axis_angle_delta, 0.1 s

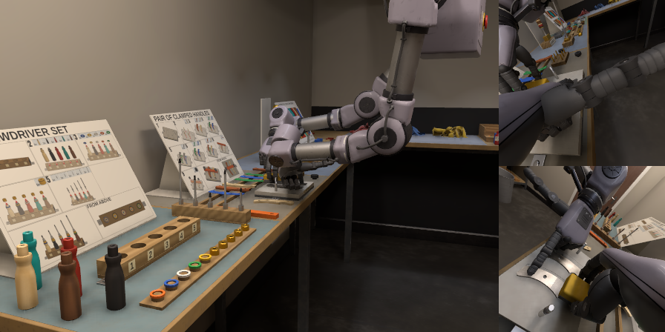R 513 -55 896, 0 0 -100, -13 99 0, 33, tips 12 21 124, 22 69 125, 5 70 125, -12 43 56, -28 40 51. L 381 12 857, -27 -5 -96, -50 86 9, 77, tips 122 -1 32, 31 -146 93, 5 -41 64, -11 -38 59, -27 -36 55. Base. Camera -133 1267 1196, 49 -86 -18, -87 -49 0

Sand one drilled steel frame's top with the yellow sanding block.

right position: -3.3 -0.5 -0.7; rotation: -0.59 0.80 -0.05 0.3; gripper: 1.9; thumb: 0.7 4.0 -1.5; index: -0.2 -2.0 -0.6; middle: 0.0 -1.9 -0.7; ring: 0.0 0.0 0.0; little: 0.0 0.0 0.0
left position: -0.4 0.3 -0.7; rotation: 0.90 0.44 -0.09 2.9; gripper: 6.2; thumb: 0.0 0.0 0.0; index: -0.1 1.1 1.2; middle: 0.0 0.0 0.0; ring: 0.0 0.1 0.0; little: 0.0 0.1 0.1
base: 0.0 0.0 0.0
